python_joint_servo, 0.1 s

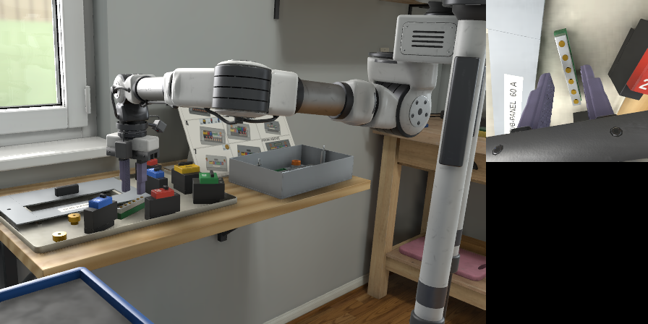R joints -62 97 97 89 83 84 59, 773 170 62, -1 1 -100, -100 -8 1, 30. Torso joints 638. Base. Camera 58 1036 407, 44 -87 -24, -89 -46 4
arm.servo_j([-1.081, 1.702, 1.685, 1.562, 1.440, 1.467, 1.026])
arm.gripper.move(0.030)
torso.move(0.638)
base.move(0.000, 0.000, 0.000)

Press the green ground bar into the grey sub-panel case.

arm.servo_j([-1.090, 1.676, 1.710, 1.557, 1.466, 1.442, 1.039])
